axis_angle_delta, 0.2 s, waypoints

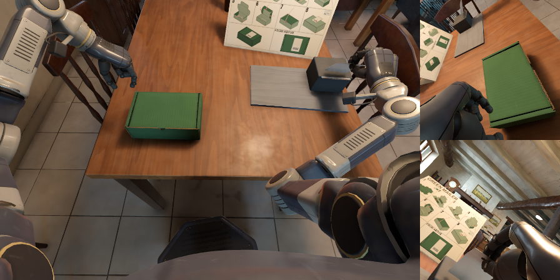R 518 -525 935, 74 -20 -65, 63 -16 76, 0, tips 15 43 124, 23 54 125, 7 53 124, -10 43 56, -22 42 51. L 578 182 905, -6 13 -99, -8 99 14, 21, tips 15 -22 125, 15 -72 125, 6 -44 74, -10 -40 66, -21 -39 60. Base. Head -9 60. Camera 99 -11 1338, 49 -8 -87, -16 -99 0

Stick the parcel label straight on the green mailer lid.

right position: 0.1 3.9 1.7; rotation: 0.17 0.95 0.26 1.5; thumb: 0.1 1.0 -0.4; index: -0.1 -0.5 -0.2; middle: -0.1 -0.6 -0.3; ring: 0.0 0.0 0.0; little: 0.0 0.0 0.0
left position: 0.0 0.0 0.0; gripper: 2.1; thumb: 0.0 0.0 0.0; index: -0.1 0.0 0.1; middle: 0.0 0.0 0.0; little: 0.1 0.0 0.0
base: 0.0 0.0 0.0
